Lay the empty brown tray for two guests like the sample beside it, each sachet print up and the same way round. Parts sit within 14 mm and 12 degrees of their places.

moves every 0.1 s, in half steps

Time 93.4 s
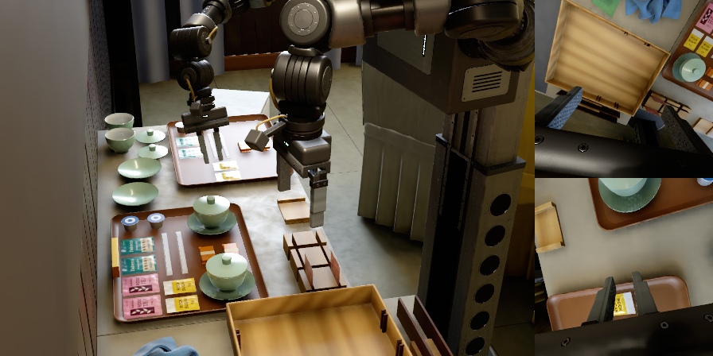C529 R468712654519593469403513480024e476626731 L513650502500600500461500592110e573566503

R567484380499500504500
R565484382499500504500
R565486382499500504500
R565486380499500504500
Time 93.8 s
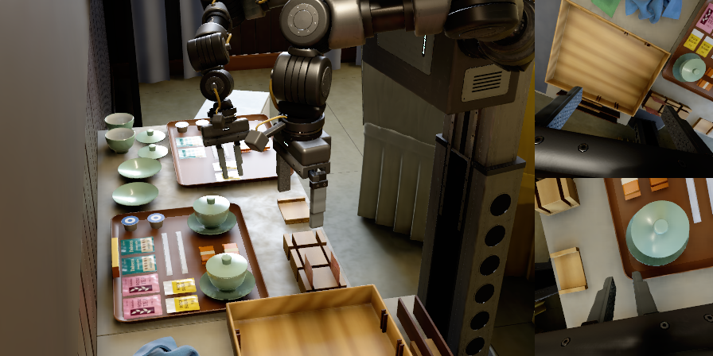C529 R482709629516594469402510480024e472629713 L513650502500600500461500592110e573566503

R565484382499500504500e495506385
R565484382499500504500e501498384
R565484382497500505500
R565484382499500504500
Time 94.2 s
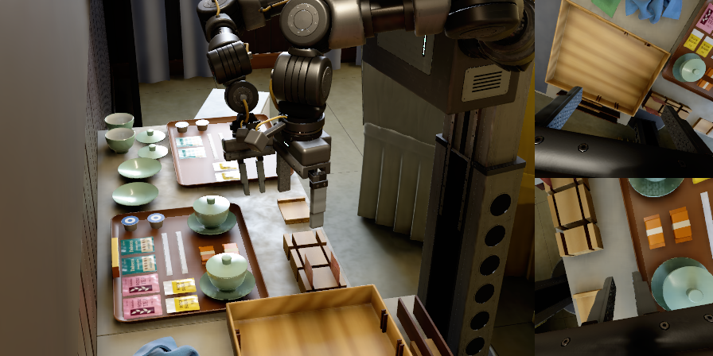C529 R495705604513594468402507480024e472630688 L513650502500600500461500592110e573566503

R567484380499500504500
R567484380499500506500
R565486382499500506500
R565486382497500507500e554484378
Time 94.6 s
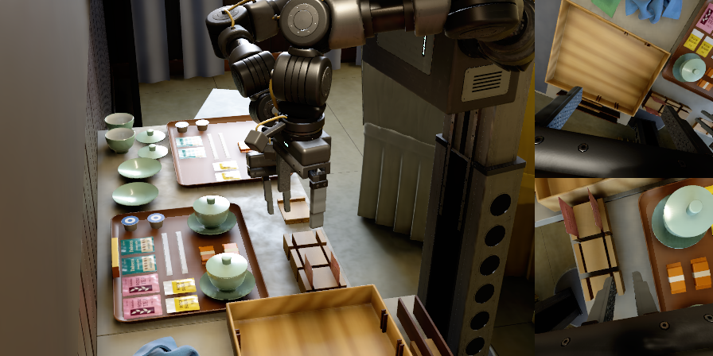C529 R508702579510594468402503480024e479629661 L513650502500600500461500592110e573566503

R561490389497500507500
R555498400
R547508414498500502500
R536528432
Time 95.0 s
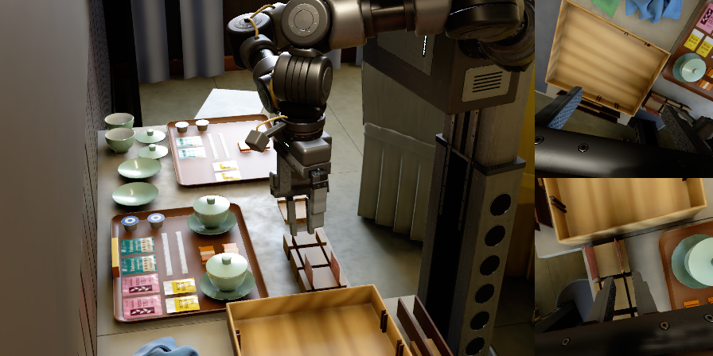C529 R519703559507594467402500480024e492628640 L513650502500600500461500592110e573566503

R525540450
R511530473
hold
R498500500
